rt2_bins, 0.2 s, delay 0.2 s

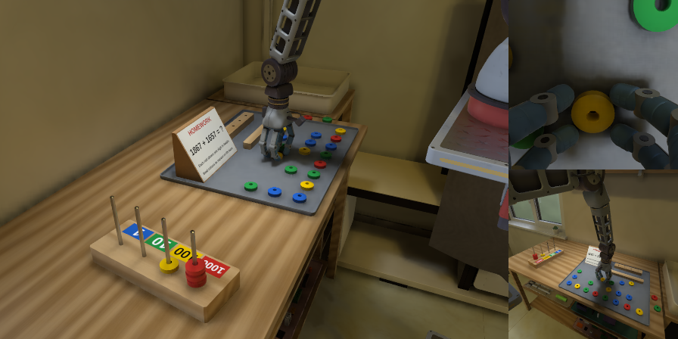R 732 -141 24, 0 0 -100, 7 100 0, 27, tips 19 -22 146, 18 21 147, -18 22 146, -18 -21 147. Base. Camera 178 822 587, 48 -73 -49, -83 -55 1

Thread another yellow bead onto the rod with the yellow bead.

0 128 128 128 128 128 128 228 128 130 128 128 126 128 128 126 128 128 130 128 128 128 128
